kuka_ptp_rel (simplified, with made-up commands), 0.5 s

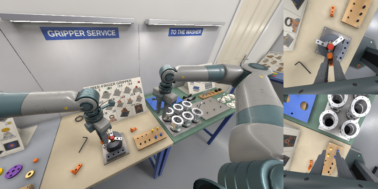R joints 108 63 -101 129 -81 89 -39, 462 -316 161, 0 0 -100, -97 -24 0, 34. L joints 98 21 -97 121 -85 83 -141, 464 27 118, 0 0 -100, -86 -51 0, 15. Torso joints 665. Base. Camera 136 -39 588, 75 -34 -57, -41 -91 0

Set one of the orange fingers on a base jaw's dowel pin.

R: PTP_REL {A1 -0.01, A2 0.08, A3 -0.01, A4 0.01, A5 -0.01, A6 -0.01, A7 -0.07}
L: PTP_REL {A1 -0.10, A2 -0.17, A3 -0.01, A4 0.00, A5 -0.11, A6 0.01, A7 0.18}
L: GRIP(0.0)
